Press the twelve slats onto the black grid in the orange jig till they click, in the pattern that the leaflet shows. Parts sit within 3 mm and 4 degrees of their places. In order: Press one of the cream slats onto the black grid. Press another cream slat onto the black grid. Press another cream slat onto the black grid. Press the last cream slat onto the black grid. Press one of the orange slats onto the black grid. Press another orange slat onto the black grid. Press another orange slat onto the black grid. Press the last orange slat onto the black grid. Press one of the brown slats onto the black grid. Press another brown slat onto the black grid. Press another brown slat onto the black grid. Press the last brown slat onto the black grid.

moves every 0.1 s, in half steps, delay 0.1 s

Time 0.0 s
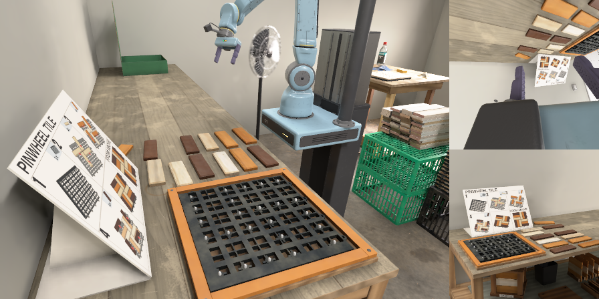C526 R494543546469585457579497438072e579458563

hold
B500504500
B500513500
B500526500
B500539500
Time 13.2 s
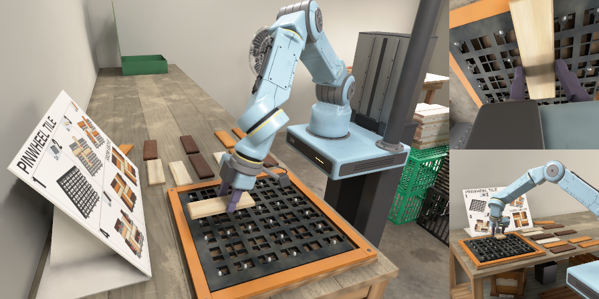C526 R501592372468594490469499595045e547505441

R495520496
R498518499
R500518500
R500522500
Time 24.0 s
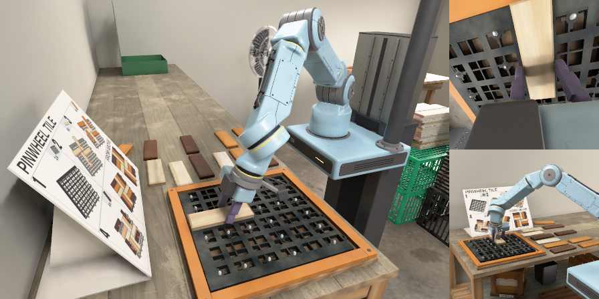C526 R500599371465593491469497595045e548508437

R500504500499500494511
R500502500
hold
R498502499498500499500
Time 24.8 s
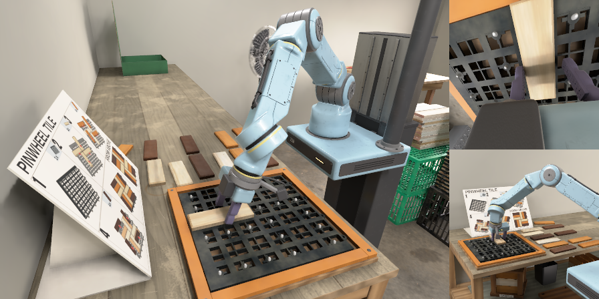C526 R500599371467594491469498595056e547509438

R501458498500498500500
R490442513500484500500e491466536
R475440537500466503500e475456561
R453450567502450504500
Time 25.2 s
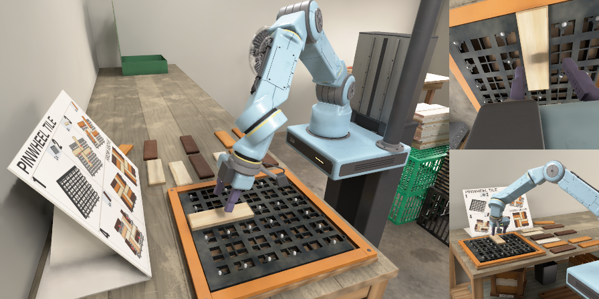C526 R499590373467594488461498592056e547504441

R440466588502440504500
R428480601499438504500
R428490604499440504500
R428500604501440506500
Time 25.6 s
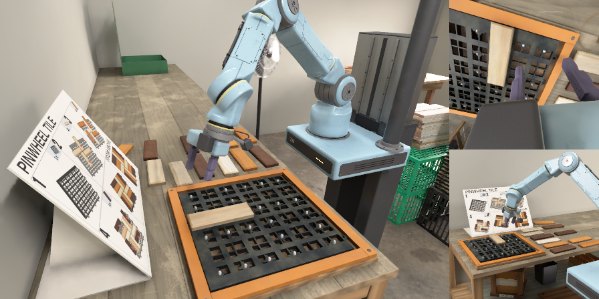C526 R486583393472593476426495567056e537496462

R427508603501440506500
R427514603499442504500
R428516598496446505500
R430524595496446505500e438570618
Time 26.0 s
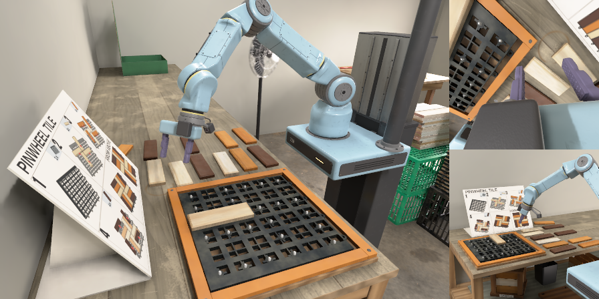C526 R471585415482593467405492530056e523500488

R434528593498446506500e443580607
R438534584499450504500
R448538571498454503500
R462542551498460503500
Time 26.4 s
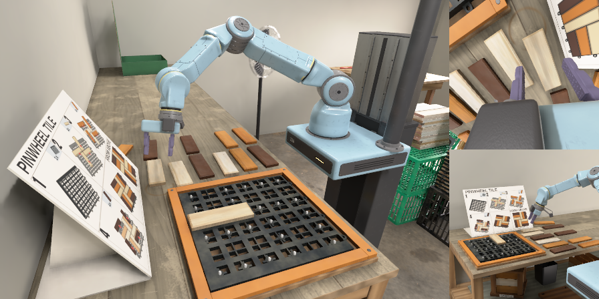C526 R459591432492592461401490497056e511515510

R474540535498468503500
R486532519500480503500
R492526507499492502500
R500514500
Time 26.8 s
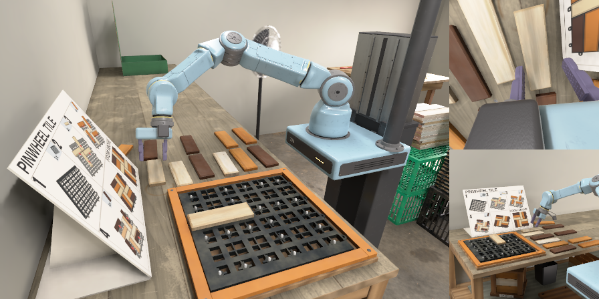C526 R453600441500591459404488473056e507527516

R500504500500500500500
R500500500
hold
hold
R504506491502500501500
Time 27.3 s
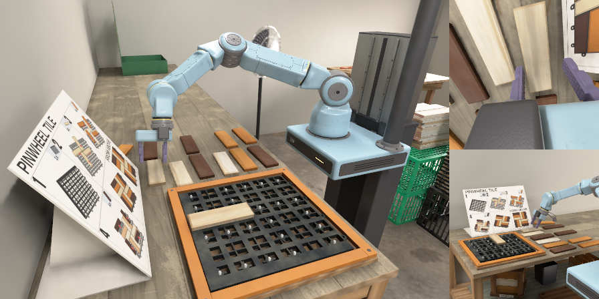C526 R453601441500591459405488473056e507528516

R509516477506500502500
R509524474
R503528485
R498524496
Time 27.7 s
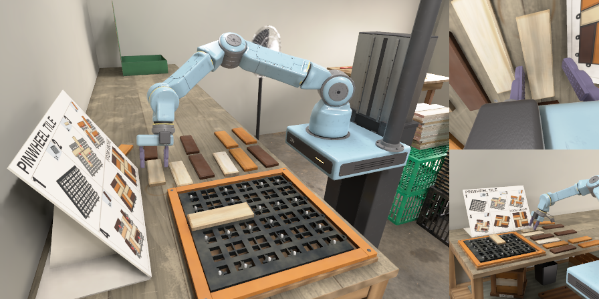C526 R454604437500592462405488472056e506528512

R498512499500500500460
R498502499500500500460
R498502499500500500460
R498502499500500500490
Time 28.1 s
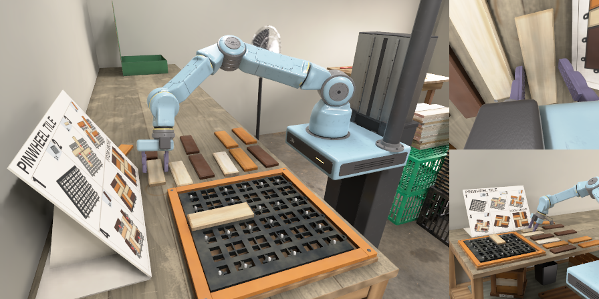C526 R454607436500592462405488472046e506530511

R500502500499500502490
R500502500499500502490
hold
R500486500
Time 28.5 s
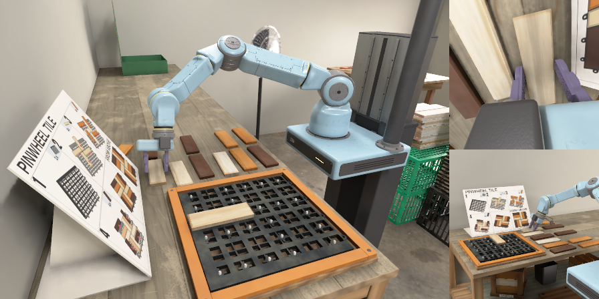C526 R454607436499592461405487472045e506530512

R500464500
R510440490
R522428477
R544430450500498500500e517454480
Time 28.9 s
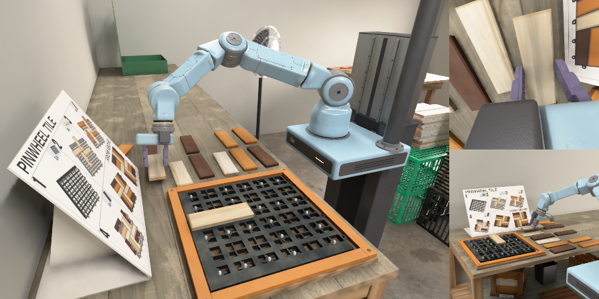C526 R454602436499592461405487472045e507526511

R565442426
R579458409500498497500
R583470407
R585480409498498499500
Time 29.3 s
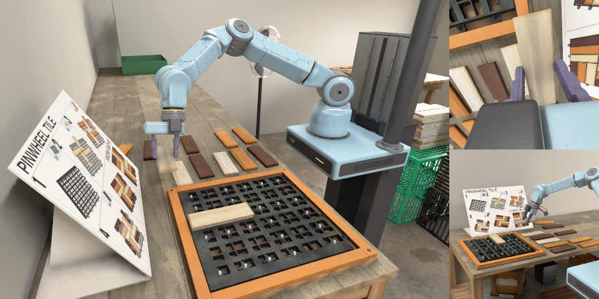C526 R465588424499592461405487472045e511516504

R587486405
R586492404e520482433
R587496403e519490427
R586500404500498500500
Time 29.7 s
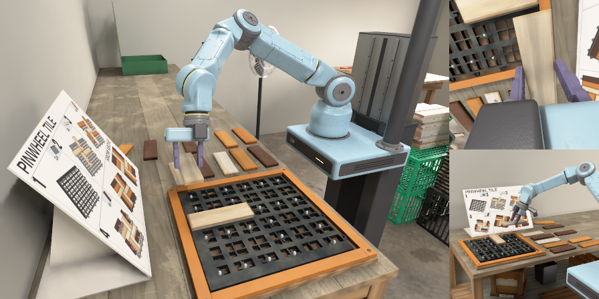C526 R485584401500592460405488471045e516510491

R587504405
R584510406498498499500
R584514406
R577518415
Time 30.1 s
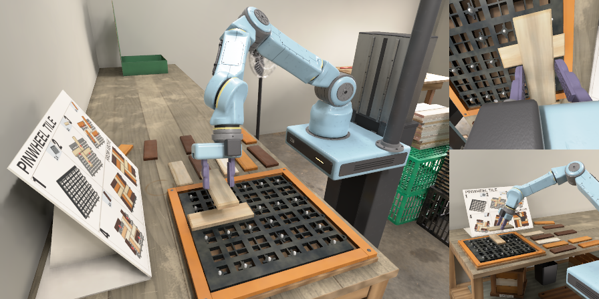C526 R504585379501592460405488470045e521509473

R566520427
R550522445
R538522459e511520461
R523520475e505518476
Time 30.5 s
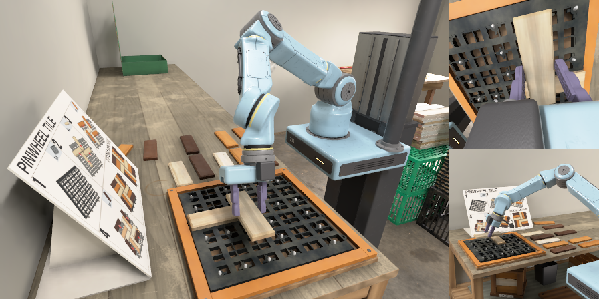C526 R518589363501592460405488470045e527512458

R511518488
R505512494
hold
hold
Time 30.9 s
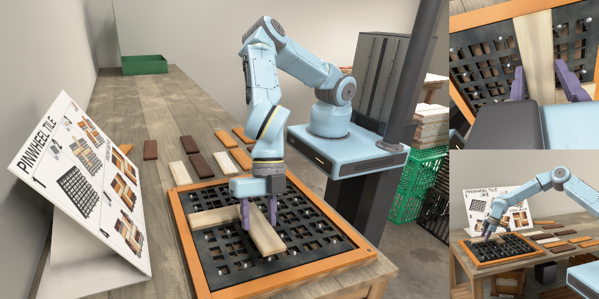C526 R521593360501591460405488470045e528515454

hold
R504506495
R506514489502498501500
R506518489
R502520494
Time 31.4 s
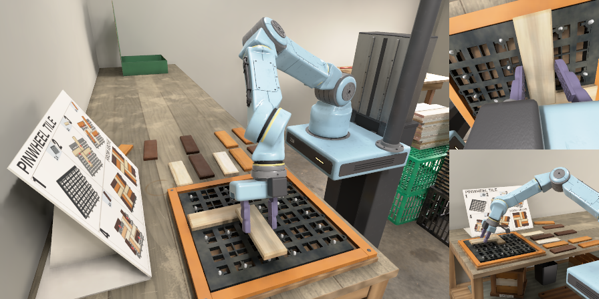C526 R522595358501592460406488469045e528516453

R498520499
R500520500
R500514500
R500508500500502500510
